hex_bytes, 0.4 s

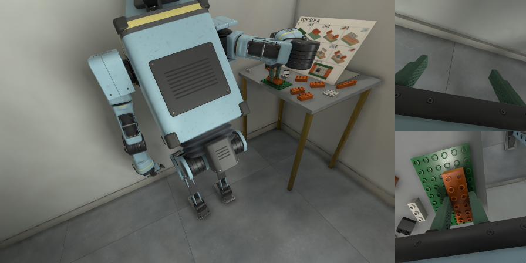R 369 492 996, -1 100 0, -92 -1 -39, 30. L -497 1015 841, -1 84 54, 91 -21 35, 110. Base. Camera 1251, -11 63 77, 98 18 0

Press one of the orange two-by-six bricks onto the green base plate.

7E67FA867800800800FFF800800800800800800000800800800
